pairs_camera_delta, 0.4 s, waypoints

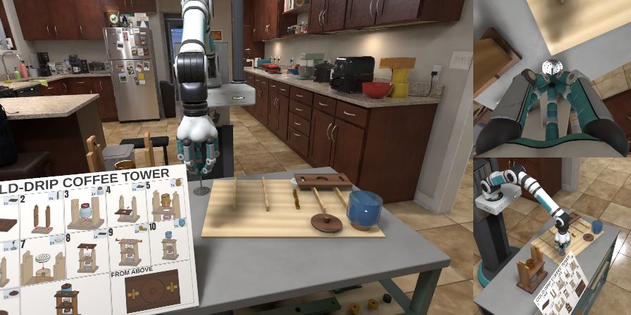R -96 33 712, 2 93 37, 19 36 -91, 7, tips 0 -11 145, 11 -4 145, 7 9 145, -7 10 145, -11 -4 145. Base. Camera 502, -2 -93 -37

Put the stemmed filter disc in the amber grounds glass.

position x=-141 y=-49 z=-31 rotation rx=+0.1 ry=-0.1 rz=+0.2 grip=+6 thumb thumb_x=+0 thumb_y=+21 thumb_z=-15 index index_x=-25 index_y=+9 index_z=-20 middle middle_x=-18 middle_y=-24 middle_z=-23 ring ring_x=+17 ring_y=-25 ring_z=-23 little little_x=+28 little_y=+10 little_z=-23
